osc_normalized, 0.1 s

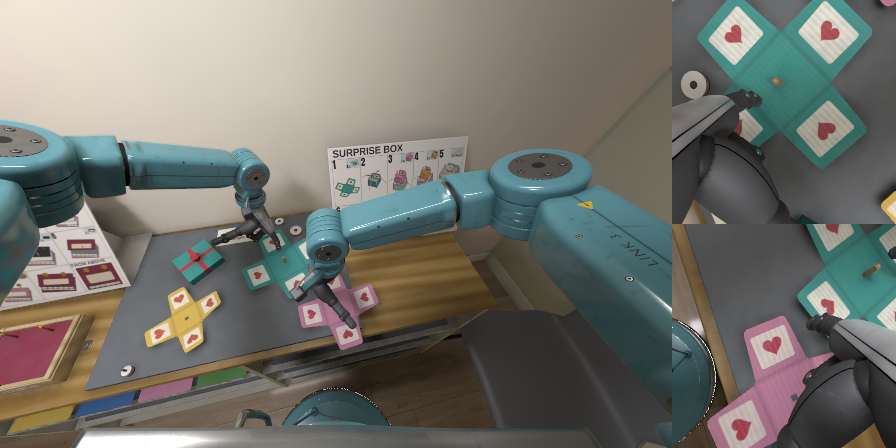R 339 10 86, -48 -38 -79, 56 55 -61, 96, tips 17 -30 115, 26 144 96, 5 41 64. L 496 241 102, -40 64 -65, -35 55 76, 96, tips 17 31 114, 27 -144 96, 6 -40 64. Base. Head 0 50. Camera 171 0 592, 64 0 -77, 0 -100 0

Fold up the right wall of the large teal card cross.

[-0.001, 0.001, -0.030, 0.000, 0.000, 0.000, -0.99, 0.000, 0.000, 0.000, 0.000, 0.000, 0.000, 0.000, 0.000, 0.000, 0.000, 0.006, -0.031, 0.000, 0.000, 0.000, -0.99, 0.000, 0.000, 0.000, 0.000, 0.000, 0.000, 0.000, 0.000, 0.000, 0.000, 0.000, 0.000, 0.000, 0.000]
